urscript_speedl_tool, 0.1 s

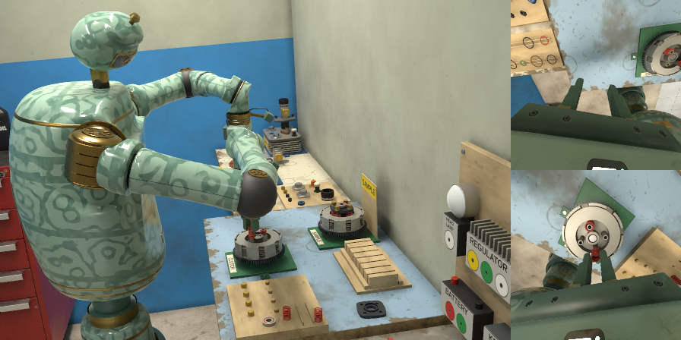R -52 563 1288, 0 100 0, 80 0 -60, 16. L -72 475 1527, 0 100 0, -21 0 -98, 45. Base. Camera 1519, -2 31 95, 100 7 0

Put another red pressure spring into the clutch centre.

speedl(in_tool([0.003, 0.003, 0.018, 0.00, 0.00, 0.00]), a=5) # right
rq_move(229) # right
speedl(in_tool([0.000, 0.000, 0.000, 0.00, 0.00, 0.00]), a=5) # left
rq_move(150) # left
set_base([0.000, 0.000, 0.00])
